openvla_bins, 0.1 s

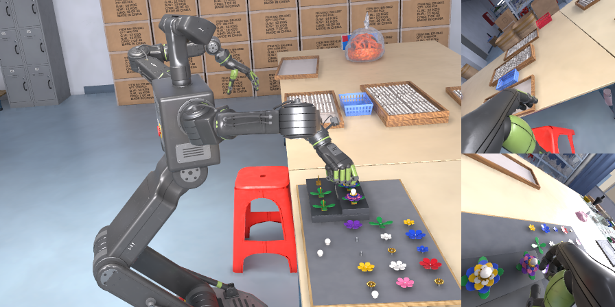R 338 99 1685, 9 93 35, 67 21 -71, 15, tips 17 26 106, 17 68 107, 7 43 74, -10 40 66, -21 39 60. L 51 -264 2284, 9 93 35, -97 16 -16, 96, tips 15 12 123, 21 -106 124, 4 -106 125, -13 -107 122, -28 -104 102. Base. Camera 815, -9 -93 -35

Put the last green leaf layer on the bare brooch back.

139 133 114 128 128 128 38 128 128 128 128 128 128 128 128 128 128 128 128 128 128 128 128 128 128 128 128 128 255 128 128 128 128 128 128 128 128 128 128 128 128 128 128 128 128 128 128
